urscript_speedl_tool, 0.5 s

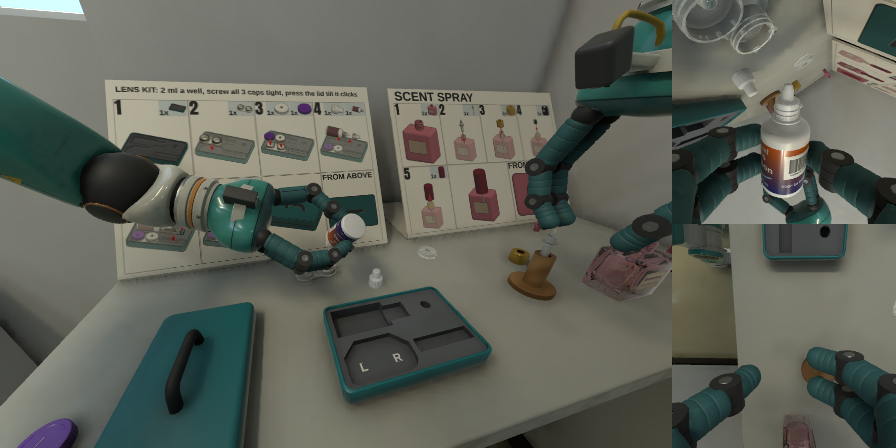R 228 86 181, 0 100 -1, -30 1 95, 32, tips 0 -25 145, 12 24 147, -12 24 147. L 4 134 252, 95 28 10, 9 -59 80, 26, tips 0 22 145, 12 -21 146, -12 -21 146. Base. Head -14 26. Camera 216, 0 44 90, 100 0 0

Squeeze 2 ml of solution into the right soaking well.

speedl(in_tool([0.000, 0.000, 0.000, 0.00, 0.00, 0.00]), a=5) # right
rq_move(190) # right
set_thumb([0.000, 0.000, 0.000]) # right
set_index([0.000, 0.000, 0.000]) # right
set_middle([0.000, 0.000, 0.000]) # right
speedl(in_tool([-0.021, -0.022, -0.015, -0.01, 0.00, 1.40]), a=5) # left
rq_move(232) # left
set_thumb([0.000, 0.000, 0.000]) # left
set_index([0.000, 0.000, 0.000]) # left
set_middle([0.000, 0.000, 0.000]) # left
set_base([0.000, 0.000, 0.000])
set_head([0.00, 0.00])
